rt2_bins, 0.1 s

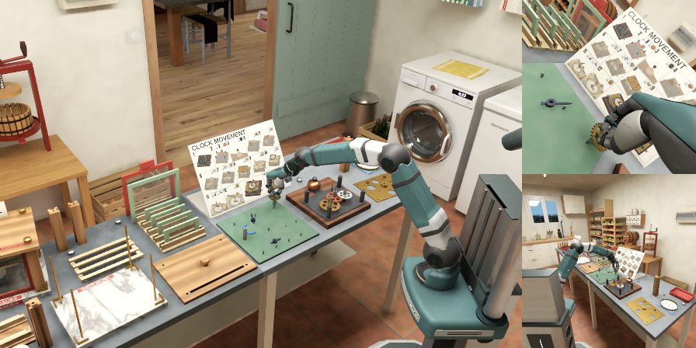R 574 -421 85, 0 0 -100, 76 -65 0, 6, tips 15 37 124, 22 57 125, 4 59 125. Base. Camera 703 1196 1186, -4 -85 -53, -100 2 3

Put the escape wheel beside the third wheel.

0 116 125 137 129 128 124 255 128 129 128 128 128 128 128 127 128 128 128 128
